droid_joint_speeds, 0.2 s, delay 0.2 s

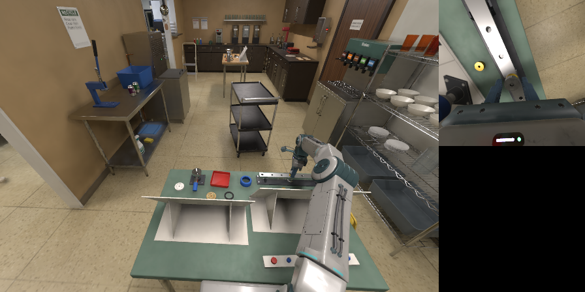R joints 32 72 31 48 -32 67 -80, 719 -235 78, 1 1 -100, 95 -30 1, 42. Torso joints 610. Base. Camera 10 154 795, 79 4 -61, 5 -100 0

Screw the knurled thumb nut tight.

[0.10, 0.04, 0.25, 0.05, -0.28, 0.04, -1.91, 0.61, 0.000, 0.000, 0.000, 0.00]
